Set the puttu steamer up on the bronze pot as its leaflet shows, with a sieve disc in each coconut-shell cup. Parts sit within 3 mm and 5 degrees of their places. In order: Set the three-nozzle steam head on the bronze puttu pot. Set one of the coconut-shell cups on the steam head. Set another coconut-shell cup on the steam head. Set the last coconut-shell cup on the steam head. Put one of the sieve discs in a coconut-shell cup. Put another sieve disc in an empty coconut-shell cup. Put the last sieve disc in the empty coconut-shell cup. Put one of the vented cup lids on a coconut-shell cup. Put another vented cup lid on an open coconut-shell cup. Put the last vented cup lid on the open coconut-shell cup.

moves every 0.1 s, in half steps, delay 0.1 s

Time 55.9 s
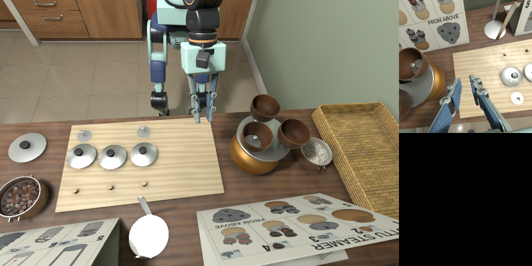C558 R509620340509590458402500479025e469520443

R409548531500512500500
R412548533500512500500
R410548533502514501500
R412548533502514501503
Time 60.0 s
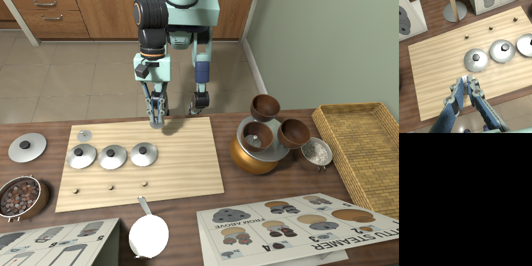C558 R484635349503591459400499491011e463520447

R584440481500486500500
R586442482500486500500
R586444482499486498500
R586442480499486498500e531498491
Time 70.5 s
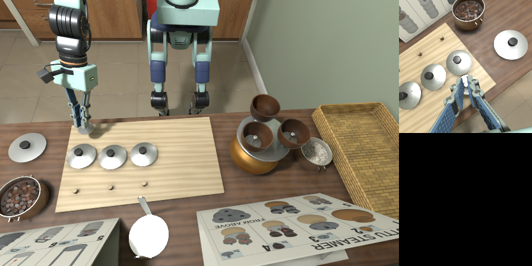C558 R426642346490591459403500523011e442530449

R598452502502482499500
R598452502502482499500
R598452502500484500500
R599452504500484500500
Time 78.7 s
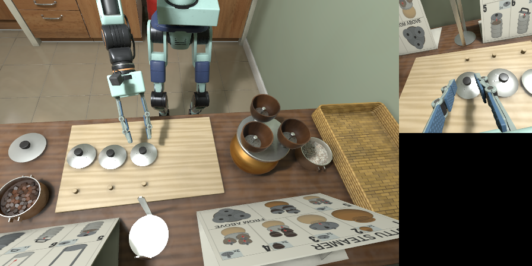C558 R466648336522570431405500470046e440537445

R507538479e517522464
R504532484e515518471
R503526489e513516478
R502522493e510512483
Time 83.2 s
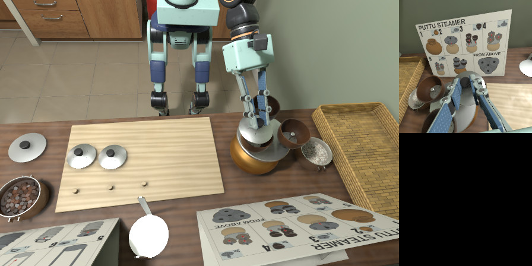C558 R547605327529569434408500460022e488518441

R513528501
R502522501
R498510501
hold
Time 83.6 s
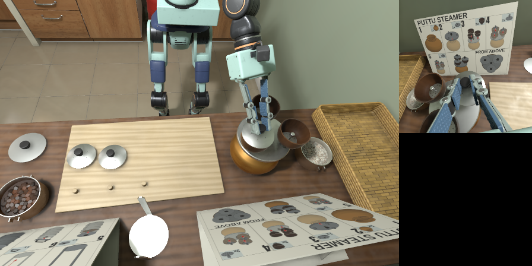C558 R549610327529569434408500460022e491519440

hold
R500500500500500500520
hold
hold
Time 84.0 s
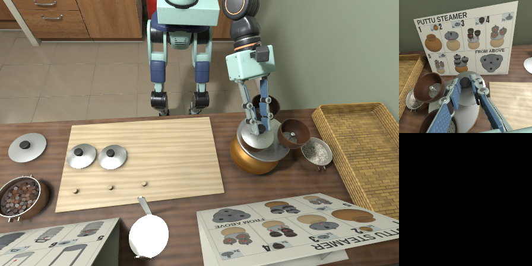C558 R549610327529569434408500460036e491519440

hold
hold
hold
R500482500
R498464501
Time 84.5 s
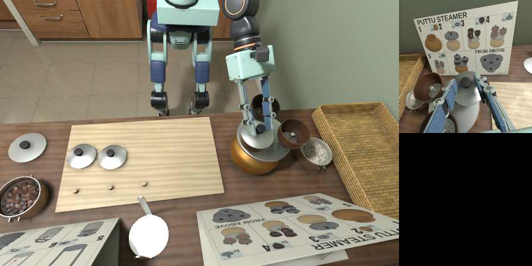C558 R549609327529569434408500460042e490518440

R486454502
R469458502500502500500
R443484503500504500500
R421516505500506500500
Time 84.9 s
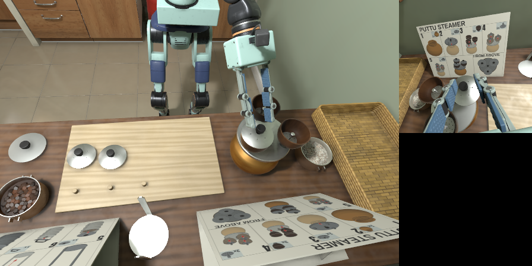C558 R542601327527569433408499461042e484516444

R407538507500506500500
R405542508500506500500
R407540509500506500500
R405540508500506500500
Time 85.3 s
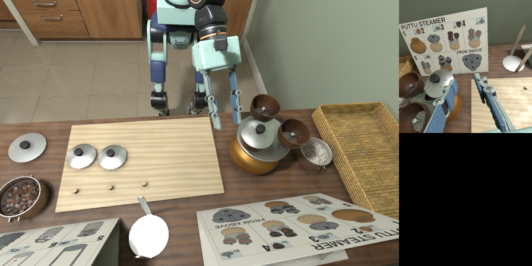C558 R522609329524569432406499466042e476515446

R407540507500506500500
R405542508500506500500
R407542509500506500500
R405542508500506500500
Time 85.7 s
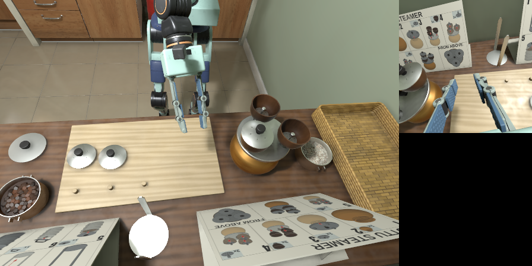C558 R501618331521569431405500470042e467517447

R407540507500506500500
R403542510500508500500
R403540510500508500500
R407540509500506500503
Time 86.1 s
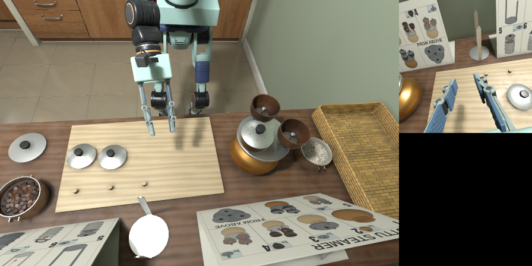C558 R480627333518569429403500475042e457521448

R405540508500506500500e430538509
R405540508500506500500
R403540508500508500500
R409538509500506500500
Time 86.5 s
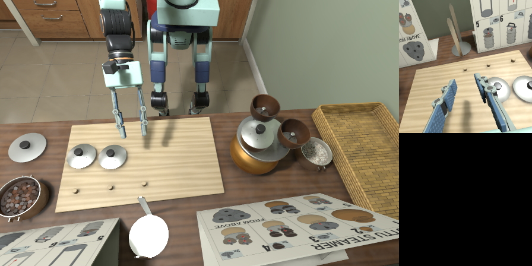C558 R459636334515568429402500479045e442530450

R417536508500506500500
R427530506500506500500
R449522504
R466514503500502500500
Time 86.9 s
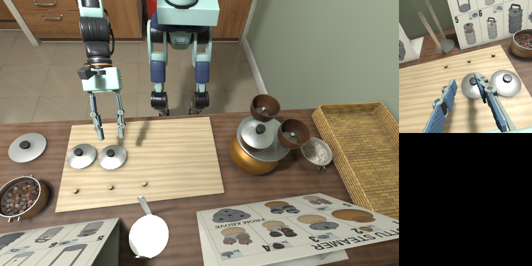C558 R444642336513569428402500483045e430539454

R482506503
hold
hold
hold
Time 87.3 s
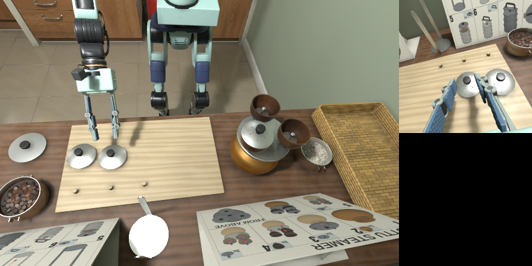C558 R442643336512569428401500483045e428541455

R502512491
R503526482
R506538476
R505540474
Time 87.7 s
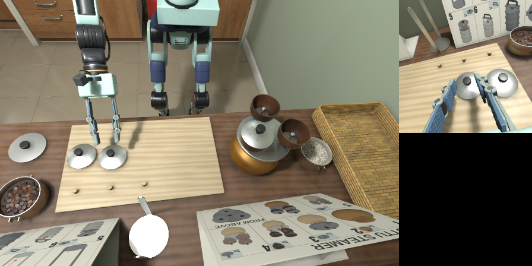C558 R443648333512569428401500483045e429544450

R505538480
R502532485
R501526489
R500522492
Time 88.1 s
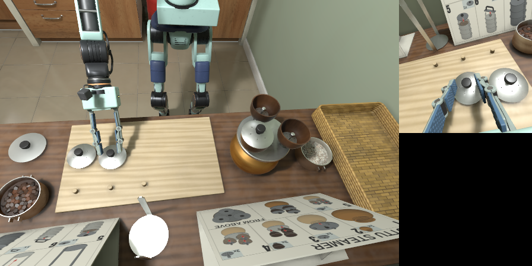C558 R444655329512569428401500483045e431548444

R501514496
hold
hold
R498500501500502500466
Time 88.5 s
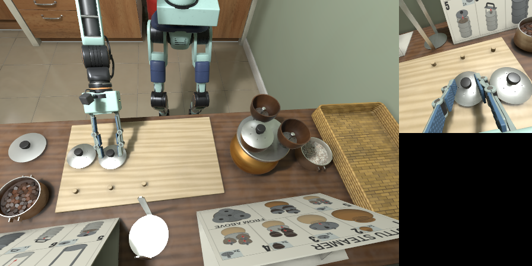C558 R444657328512569428401500483045e432549443

R500500500
hold
hold
hold
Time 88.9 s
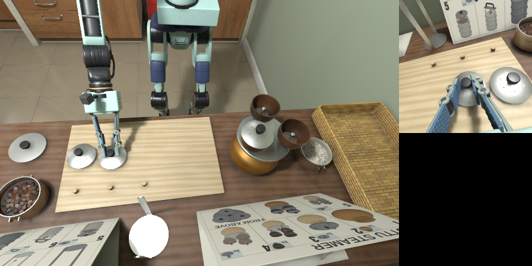C558 R444657328512569428401500484023e433548442

hold
hold
hold
R498482501
R500464500
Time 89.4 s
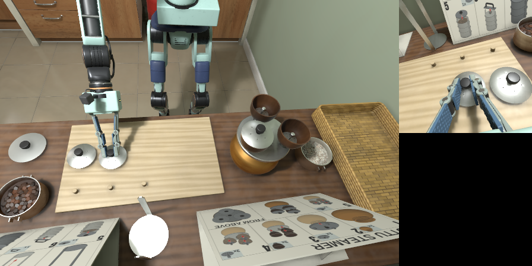C558 R444657328512569428401500484022e433548443

R513444501500498500500
R530436502500496500500
R556438501500494500500
R577442499500492500500
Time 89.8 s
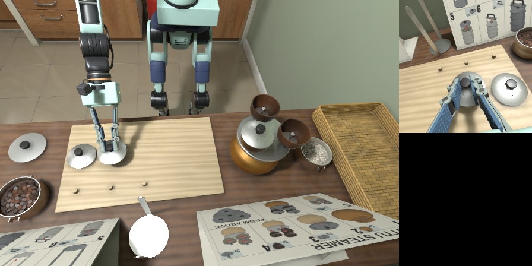C558 R448644329513569428402500483022e434541448

R589444500500492500500
R592444502500492500500
R588444503500492500500
R587446501500490500500
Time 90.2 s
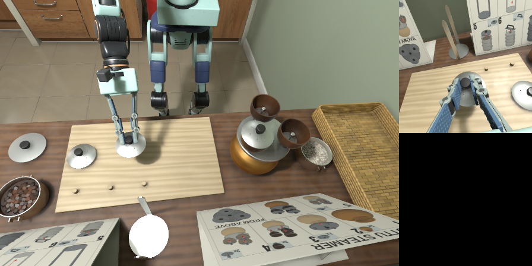C558 R467632329516569429403500477022e445530448

R589444500500490500500e533470505
R587444501500492500500e535470507
R590444502499492498500e531474506
R590444502499490498500e526478505
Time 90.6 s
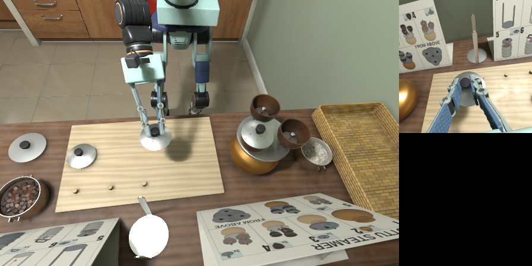C558 R486620329521569430404499471022e453523449

R587444501500490500500
R587444501500490500500
R590444502500492500500
R589446500500492500500
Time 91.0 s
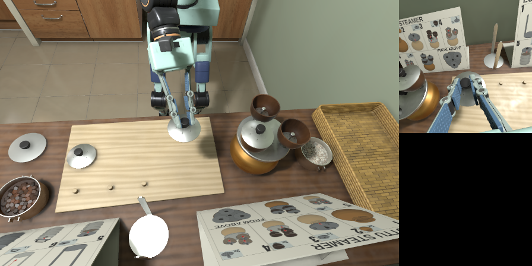C558 R505608330526569432407500464022e459519450

R594452501499490498500
R596462500499490498500
R598472500500492500500
R602480503500492500500
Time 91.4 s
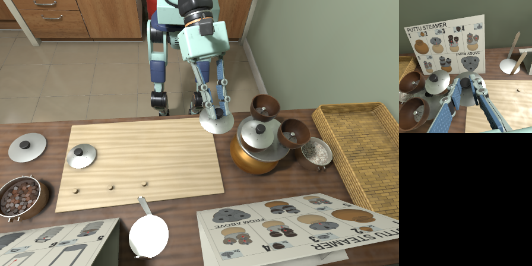C558 R526598330531569434409500458022e466518447

R604488502498492501500
R604494500498492499500
R604498502499492498500
R602500501500492500500
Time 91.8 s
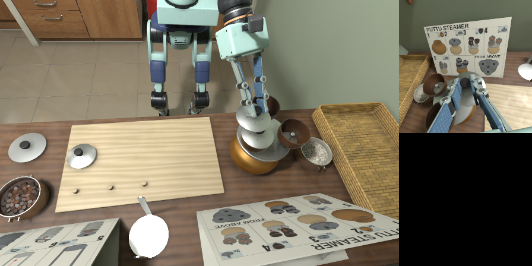C558 R548596330535568436412500453022e477519442

R590500502500492500500
R577500501500492500500e543512482
R554500502e534508488
R535500501498498499500
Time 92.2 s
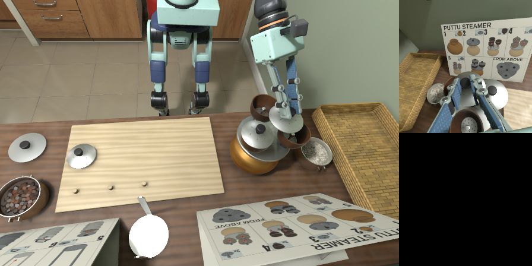C558 R567596331538569438415500448022e487521437

R515498500498498499500
R504498501
hold
hold
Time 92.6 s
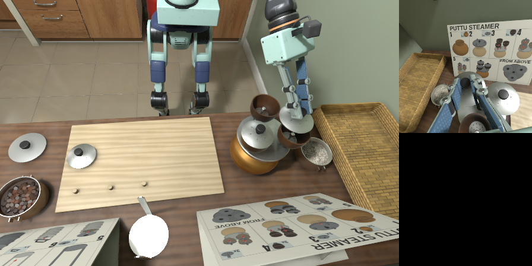C558 R570596331539568438415500447022e488522437

R511512501
R521524500
R529536498500502500500
R527542499
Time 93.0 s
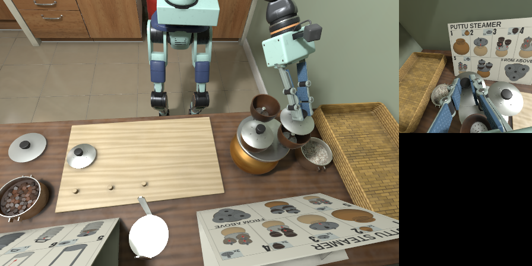C558 R573600331539568438415500447022e492523435

R517540502
R504534501
R500524500
R500516500
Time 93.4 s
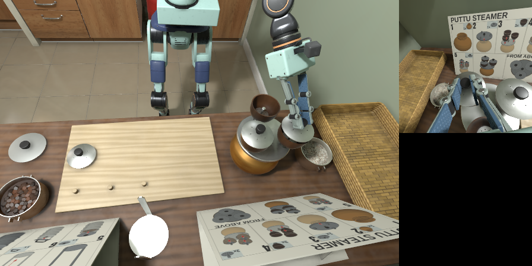C558 R576608331538568438415500448022e496525434

R500508500
hold
hold
R500500500500500500520
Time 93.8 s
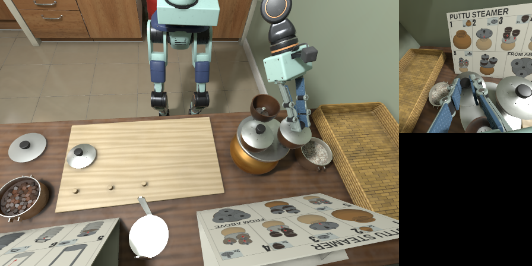C558 R576610331538568438415500447022e496525434

hold
hold
hold
hold
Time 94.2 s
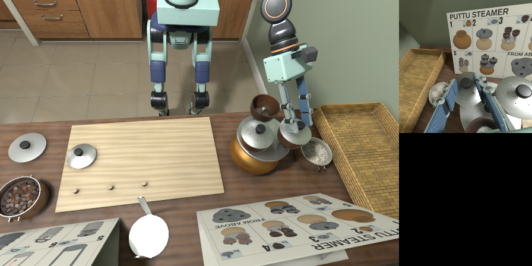C558 R576610331538568438415500447042e496525434

hold
R498482501
R498464501
R488448501
R473444501500502500500
